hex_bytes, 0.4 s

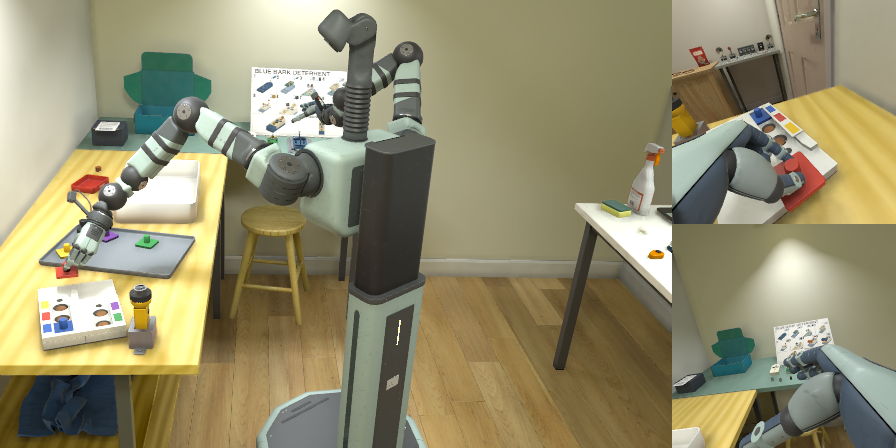R -79 599 2170, -85 42 31, 24 -20 95, 81, tips 13 -10 103, 18 89 104, 3 90 105, -11 90 102. L -604 830 1499, -56 81 -15, -25 0 97, 4, tips 13 -28 104, 14 -52 105, 6 -38 53, -8 -35 47. Base. Camera 911, 3 41 91, 100 -7 0

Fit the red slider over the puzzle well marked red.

8027FD80480080080000080080080080080080080080080080080080086C7428F18087FF7F5FFF800800800800800800800800800800800800800800800
